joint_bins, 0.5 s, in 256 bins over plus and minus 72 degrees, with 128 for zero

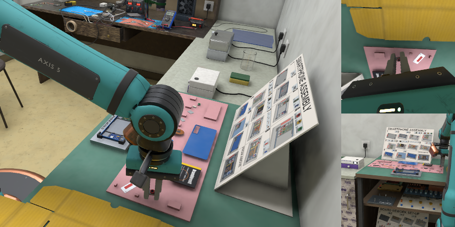R joints -6 0 113 0 67 -98, 625 63 38, 0 0 -100, -97 -25 0, 12. Camera 749 -311 523, -21 81 -55, 95 31 9

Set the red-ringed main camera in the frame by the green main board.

106 120 135 128 128 105 24
